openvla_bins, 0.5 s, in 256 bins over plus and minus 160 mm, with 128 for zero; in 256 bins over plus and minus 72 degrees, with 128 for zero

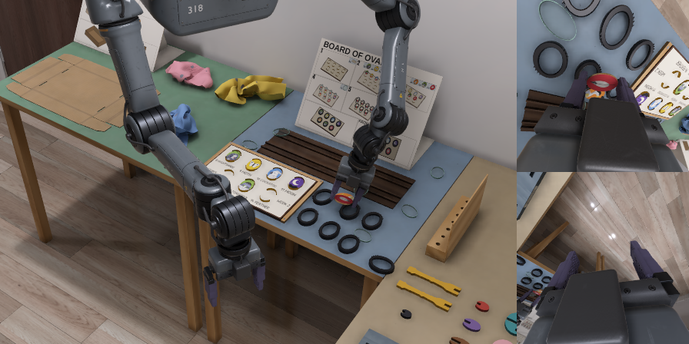R -48 247 1458, 0 77 63, -90 27 -33, 94. L 242 73 1960, -24 74 62, -94 -34 4, 54. Base. Camera 1361, 0 -77 -63

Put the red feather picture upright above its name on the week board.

128 128 128 128 128 128 255 41 123 141 144 86 78 130 128 128 128
